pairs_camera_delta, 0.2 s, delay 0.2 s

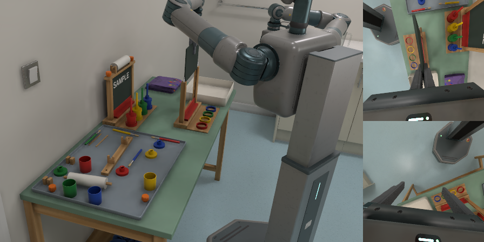R 467 -326 1925, -6 89 46, -76 26 -60, 128. L 58 -367 1884, -5 89 46, -96 -17 23, 6. Base. Camera 1671, 6 -89 -46

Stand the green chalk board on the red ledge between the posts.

R: position x=+0 y=+0 z=+0 | L: position x=-1 y=+15 z=+8 rotation rx=+0.0 ry=+0.0 rz=+0.1 grip=-6 | base forward=+0 left=+0 turn_left=+0.0
